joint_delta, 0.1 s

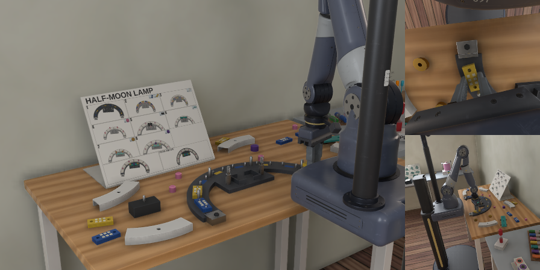R joints 13 36 131 -1 14 157, 291 -53 40, -1 0 -100, -20 98 0, 25. Torso joints 581. Base. Camera -697 984 612, 80 -51 -32, -55 -84 -1

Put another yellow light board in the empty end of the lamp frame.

R501511500499489500497 B500500500
